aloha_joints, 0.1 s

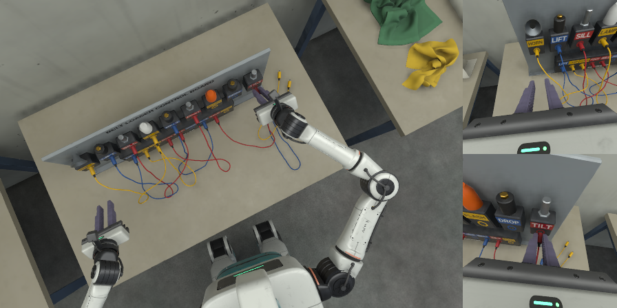R joints 109 44 -101 85 -102 58 40, 691 -240 227, 69 10 -72, 13 -99 -1, 12. L joints 129 85 -106 128 -108 77 52, 486 381 240, 71 9 -70, 13 -99 0, 26. Torso joints 306. Base. Camera 398 -32 1284, 11 -4 -99, -34 -94 0
[2.248, 1.481, -1.849, 2.238, -1.890, 1.343, 0.905, 0.21, 1.910, 0.768, -1.758, 1.485, -1.789, 1.007, 0.691, 0.10, 0.306, 0.000, 0.000, 0.000]

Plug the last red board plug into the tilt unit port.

[2.243, 1.476, -1.852, 2.230, -1.892, 1.338, 0.905, 0.21, 1.894, 0.740, -1.755, 1.431, -1.790, 0.984, 0.671, 0.00, 0.306, 0.000, 0.000, 0.000]
